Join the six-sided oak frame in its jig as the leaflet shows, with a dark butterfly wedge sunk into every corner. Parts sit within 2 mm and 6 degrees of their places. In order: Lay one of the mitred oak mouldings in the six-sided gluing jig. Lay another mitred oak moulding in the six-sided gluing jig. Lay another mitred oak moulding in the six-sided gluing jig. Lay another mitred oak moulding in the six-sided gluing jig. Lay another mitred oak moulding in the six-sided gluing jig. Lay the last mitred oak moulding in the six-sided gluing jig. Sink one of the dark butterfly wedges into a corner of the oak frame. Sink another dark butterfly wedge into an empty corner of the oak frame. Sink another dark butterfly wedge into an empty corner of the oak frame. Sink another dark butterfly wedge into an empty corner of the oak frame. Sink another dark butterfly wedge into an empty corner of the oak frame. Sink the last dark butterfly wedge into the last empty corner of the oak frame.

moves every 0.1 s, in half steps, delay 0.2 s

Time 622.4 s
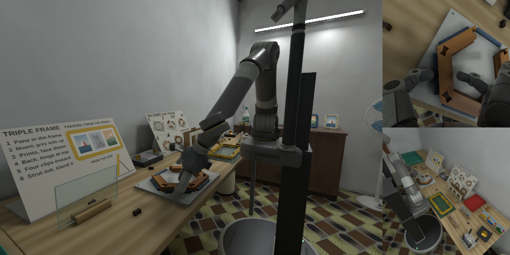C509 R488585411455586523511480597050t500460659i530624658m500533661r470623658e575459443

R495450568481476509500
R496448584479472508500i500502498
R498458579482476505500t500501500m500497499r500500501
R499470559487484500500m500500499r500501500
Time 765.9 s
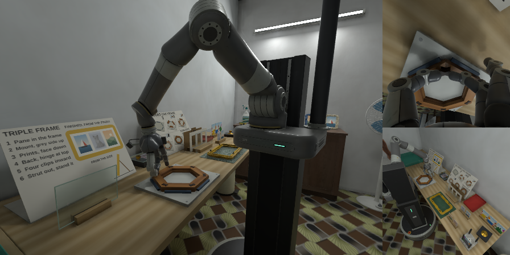C509 R463583434514599505501495600014t500477658i530594676m500515661r470594676e512455378

R500504500
Rt500504498
R500504500
hold
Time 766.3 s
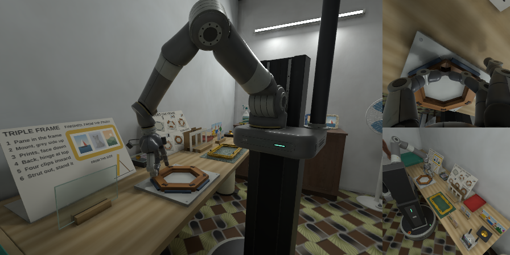C509 R463583434514599505501495600015t500477658i530594676m500515661r470594676e512455378

R498500499
Rt500505498m500492496
hold
R497498501
R496498500
R498502499
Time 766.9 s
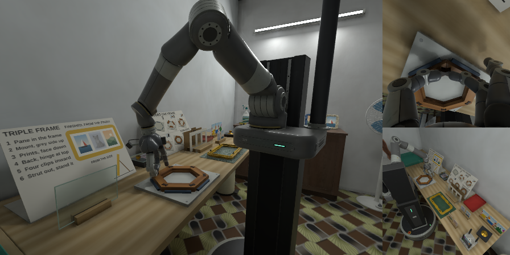C509 R463583434514599505501495600014t500477658i530594676m500515661r470594676e512455378

R501504498t500504498m500493497
hold
R500504500
R503504499
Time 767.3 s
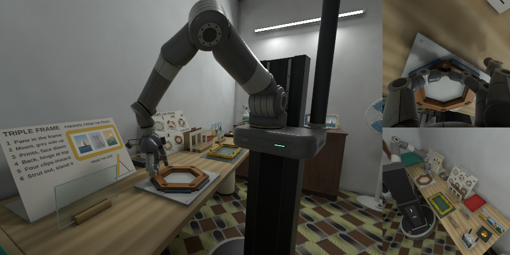C509 R462583434514599505501495600014t500477658i530594676m500515661r470594676e511456378

R501500498
R497500501t500505498m500492496
R497500501
R499498502
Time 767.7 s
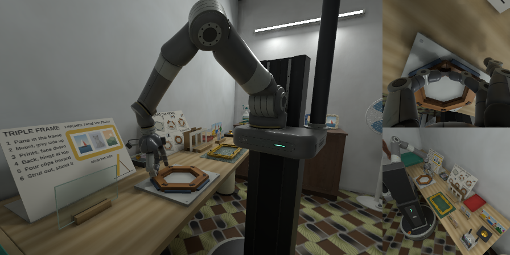C509 R462583434514599505501495600015t500478658i530594676m500515661r470594676e511455378

R497498501
R497500501
Rt500504498m500493496
R500504500
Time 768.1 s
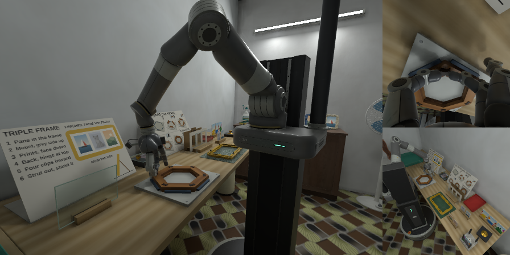C509 R462583434514599505501495600014t500478658i530594676m500515661r470594676e511456378

R500504500i500501500r500501500
R500504500
Rt500505498m500491496
R502502501m500491495
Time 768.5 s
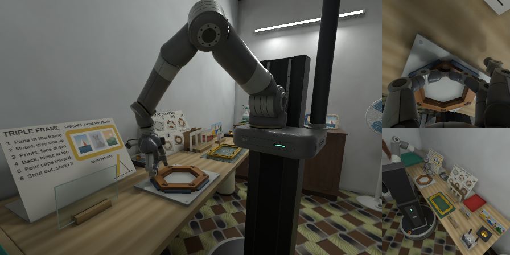C509 R462583434514599505501495600015t500478658i530595676m500515661r470595676e511456378

R501500503i500499500m500490495r500499500
R499500502
R499502502
R500504500m500491495
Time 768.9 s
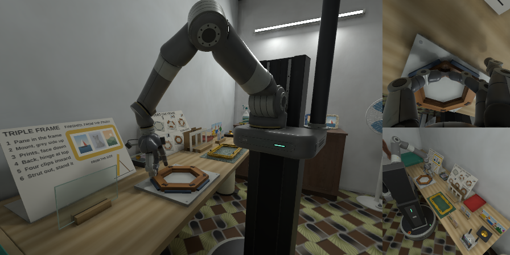C509 R462583434514599504501495600015t500478658i530595676m500515661r470595676e511456378

R500504500
hold
R500502504
hold
